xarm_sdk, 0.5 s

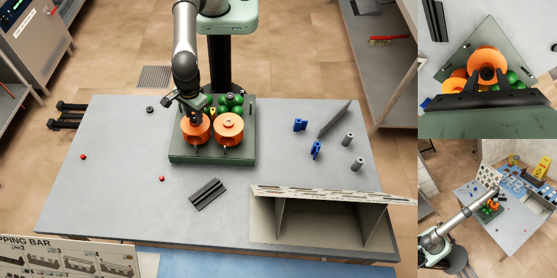R 769 -2 163, 0 0 -100, -60 -80 0, 41. Base. Camera 1370 161 912, -56 -11 -82, -10 99 -7
arm.set_servo_cartesian([769.3, -2.3, 163.0, -180.0, 0.0, -36.9])
arm.set_gripper_position(315)
base.move(0.0, 0.0, 0.0)

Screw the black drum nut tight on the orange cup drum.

arm.set_servo_cartesian([770.4, -2.4, 162.9, -180.0, 0.0, -18.2])
arm.set_gripper_position(153)
base.move(0.0, -0.1, 0.0)
